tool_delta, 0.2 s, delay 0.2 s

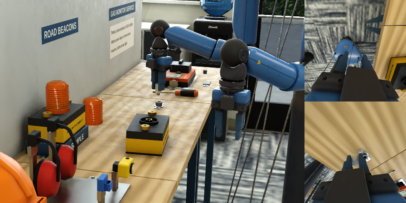R 37 478 1920, 0 100 1, -71 0 70, 23. L 223 454 1317, 1 100 0, -91 0 41, 43. Base. Camera 1426, 1 27 96, 100 -3 0

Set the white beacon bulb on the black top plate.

R575438480501500414496 L500500500500500500500 B500500500
